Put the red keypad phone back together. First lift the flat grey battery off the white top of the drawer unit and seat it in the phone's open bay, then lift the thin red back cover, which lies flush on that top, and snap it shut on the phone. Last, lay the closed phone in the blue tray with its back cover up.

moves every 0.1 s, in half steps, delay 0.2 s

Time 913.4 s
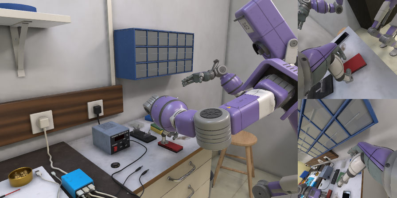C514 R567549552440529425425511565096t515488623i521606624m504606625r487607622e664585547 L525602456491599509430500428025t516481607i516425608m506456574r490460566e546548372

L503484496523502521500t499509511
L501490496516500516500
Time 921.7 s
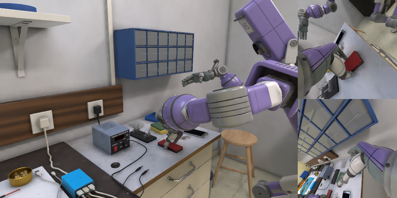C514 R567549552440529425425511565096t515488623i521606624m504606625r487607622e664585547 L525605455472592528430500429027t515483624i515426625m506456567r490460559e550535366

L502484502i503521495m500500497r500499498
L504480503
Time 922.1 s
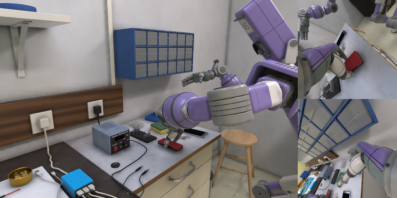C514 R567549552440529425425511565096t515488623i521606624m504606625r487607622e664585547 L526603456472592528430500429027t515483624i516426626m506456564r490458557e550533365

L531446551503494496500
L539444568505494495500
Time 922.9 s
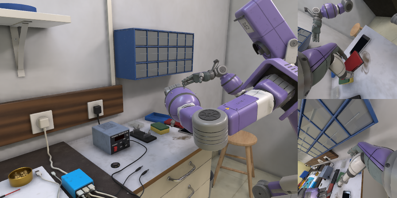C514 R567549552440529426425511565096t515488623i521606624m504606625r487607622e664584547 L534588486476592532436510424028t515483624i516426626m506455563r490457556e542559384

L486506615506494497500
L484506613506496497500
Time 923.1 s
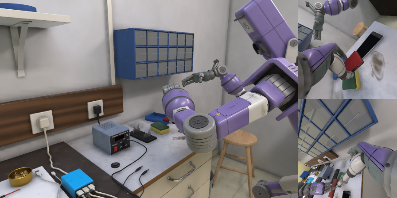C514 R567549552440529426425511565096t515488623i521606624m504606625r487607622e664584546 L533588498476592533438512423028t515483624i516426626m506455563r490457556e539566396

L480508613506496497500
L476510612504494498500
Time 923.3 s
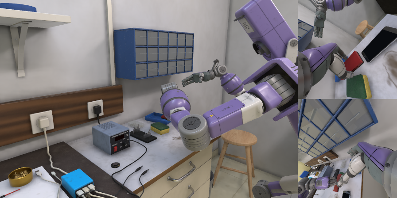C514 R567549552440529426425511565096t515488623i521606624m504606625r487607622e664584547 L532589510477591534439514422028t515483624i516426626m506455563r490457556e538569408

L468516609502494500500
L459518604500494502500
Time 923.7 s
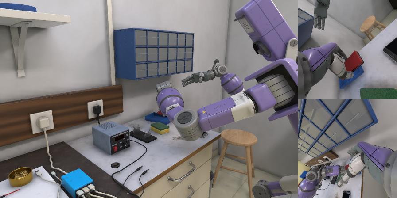C514 R567549552440529426425511565096t515488623i521606624m504606625r487607622e664584546 L526591533477591534442515420028t515483624i516426626m506455563r490457556e539570431

L466516551499496504500
L480510529
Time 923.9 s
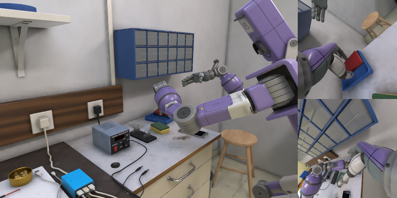C514 R567549552440529426425511565096t515488623i521606624m504606625r487607622e664584546 L521593541476591532443513419028t515483624i516426626m506455563r490457556e541568441

L487506512500498502500
L493504507
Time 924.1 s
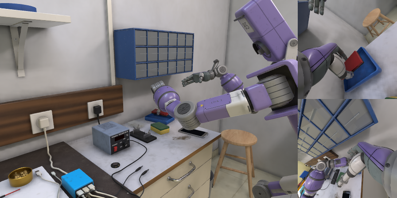C514 R567549552440529425425511565096t515488623i521606624m504606625r487607622e664584546 L519594545475591531444513418028t515483624i516426626m506455563r490457556e542566445

hold
hold
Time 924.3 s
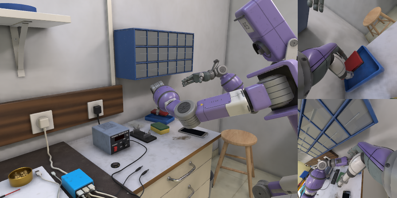C514 R567549552440529425425511565096t515488623i521606624m504606625r487607622e664584547 L518595546474591531444512418028t515483624i516426626m506455563r490457556e542566446

hold
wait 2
L500506500496500502500
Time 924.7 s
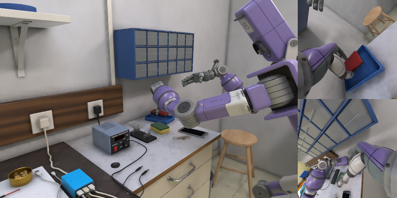C514 R567549552440529425425511565096t515488623i521606624m504606625r487607622e664584546 L518595546474591532444512418028t515483624i516426626m506455563r490457556e542566446

L500516502495500505500
L502526504491500507500
L502534502487500508500
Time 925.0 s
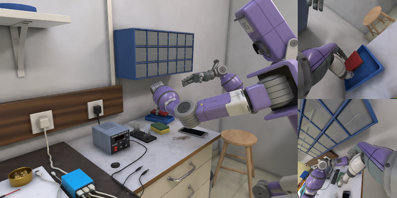C514 R567549552440529425425511565096t515488623i521606624m504606625r487607622e664584546 L518595546473591530444511418028t515483624i516426626m506455563r490457556e542566446

L502530502489500507500t503479496r500499500
L500522502493500505500
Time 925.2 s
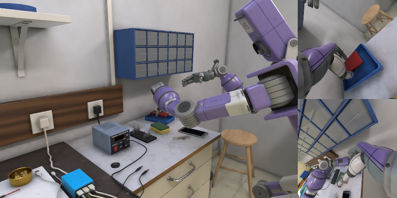C514 R567549552440529425425511565096t515488623i521606624m504606625r487607622e664584546 L519599546471592527444506418028t515483624i516426626m506455563r490457556e543566448

L500518502496500502500
L500514500
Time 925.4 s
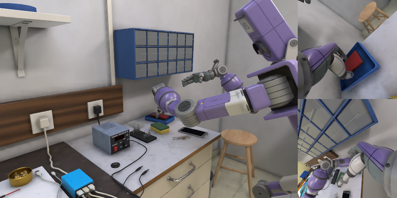C514 R567549552440529425425511565096t515488623i521606624m504606625r487607622e664584546 L518602546469592524444502417028t515483624i516426626m506455563r490457556e543566449

L502512500
L500506500
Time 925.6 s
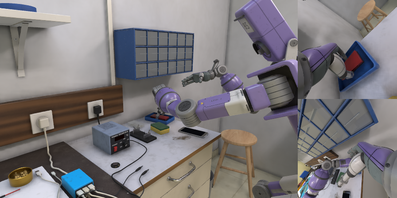C514 R567549552440529425425511565096t515488623i521606624m504606625r487607622e664584546 L518603546468592523443500418028t516484625i516426626m506455563r490457556e544567449

hold
hold
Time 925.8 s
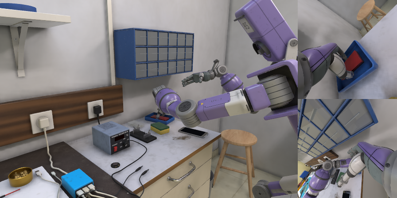C514 R567549552440529425425511565096t515488623i521606624m504606625r487607622e664584546 L519604546468592523444500417028t516484624i516426626m506455563r490457556e544567449

Lt501489498i501511498
Lt499500500i500501500
Lt500501500i500499500
Lt500501500i500498500
Lt500501500i500498500
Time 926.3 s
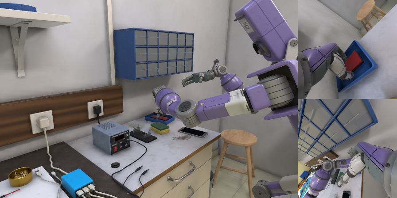C514 R567549552440529425425511565096t515488623i521606624m504606625r487607622e664584546 L519604546468592523443500417031t515486624i516425626m506455563r490457556e544567449

Lt500502500i500497500
Lt500506500i500493500m500501504r500502504
Li500492500m500500506r500503506
Lt500505500i500493500m500500506r500503507
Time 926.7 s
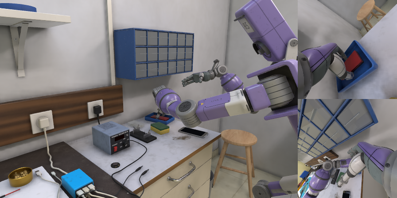C514 R567549552440529425425511565096t515488623i521606624m504606625r487607622e664584546 L519604546468592523444500417033t515487624i515423626m506455563r490457556e544567449

L500502500m500500506r500501505
L500498500t501506499i500493499m500501505r500500504
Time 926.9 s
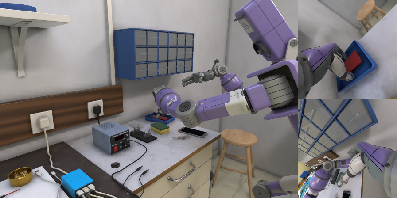C514 R567549552440529425425511565096t515488623i521606624m504606625r487607622e664584546 L519604546468592523444501417039t515491624i515417626m506456568r490459560e544567449

L500492500500500502500
L502482498502500504500t500507500i499492499m500500502
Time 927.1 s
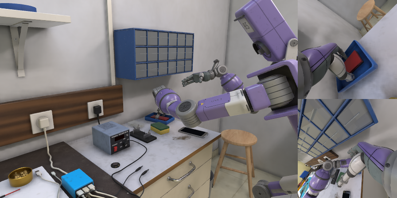C514 R567549552440529425425511565096t515488623i521606624m504606625r487607622e664584546 L519604546468592523444501417041t515492624i515415626m506456571r490460564e544567449

L503470496507500507500t499505500r500500501
L513460488509500509500t499506500i500494500
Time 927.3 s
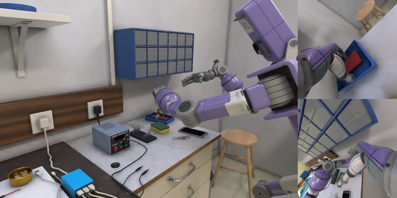C514 R567549552440529425425511565096t515488623i521606624m504606625r487607622e664584546 L518603546467592523444500417046t516495624i515411625m506457574r490460565e543567448

L525450475511500511500
L541450458514500512500t500502500i500499500
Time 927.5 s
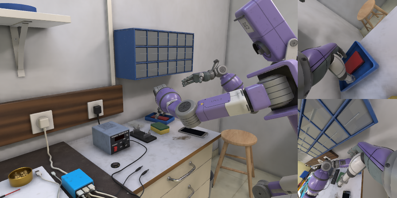C514 R567549552440529425425511565096t515488623i521606624m504606625r487607622e664584546 L519600546465590525444501417051t515498624i515407625m506456574r490460566e542567445

L553454445511500511500t500499501i500502501
L561458438509500509500t500500501i500501501
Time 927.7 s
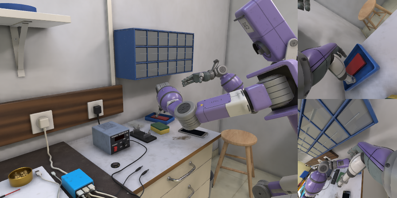C514 R567549552440529425425511565096t515488623i521606624m504606625r487607622e664584546 L522594543461587529444502417056t515501624i515404625m506456574r490460566e540568438

L563458438507500505500e485498431
L554468447504502503500
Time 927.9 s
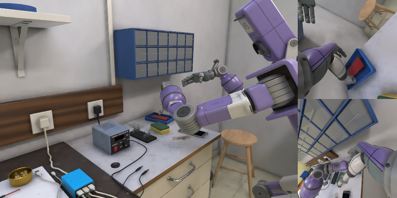C514 R567549552440529425425511565096t515488623i521606624m504606625r487607622e664584546 L528590537457584532444503417055t515501624i515405625m506456574r490460566e539569431

L538478463502502502500
L520490479
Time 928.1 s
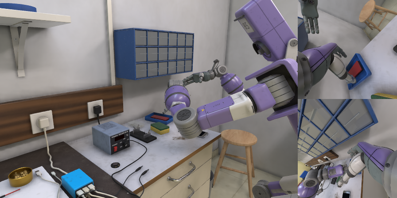C514 R567549552440529425425511565096t515488623i521606624m504606625r487607622e664585547 L534586531455583534444504417056t515501625i515405626m506456574r490460566e538569424

L509496491500500500500
L503498496
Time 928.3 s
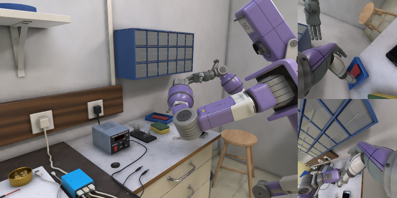C514 R567549552440529425425511565096t515488623i521606624m504606625r487607622e664585547 L537584527455582536443504418056t515501625i515405626m506456574r490460566e537569422

hold
hold
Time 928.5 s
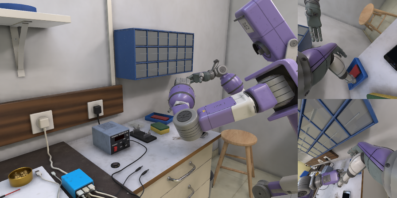C514 R567549552440529425425511565096t515488623i521606624m504606625r487607622e664585547 L538584526455582536443504418056t515501625i515405626m506456574r490460566e537569422

hold
hold
